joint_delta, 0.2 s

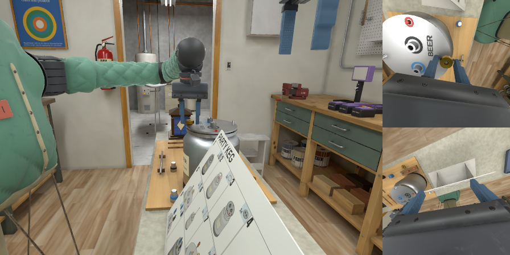R joints 118 36 -97 96 -67 97 -120, 766 -121 1223, 0 0 -100, 0 -100 0, 110. L joints 89 54 -79 130 96 -98 164, 580 187 1019, -1 0 -100, -100 5 1, 37. Torso joints 604. Base. Camera 598 -499 1189, -2 96 -27, 100 2 1

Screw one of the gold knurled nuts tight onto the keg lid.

L501500500500500499500463 B500500500
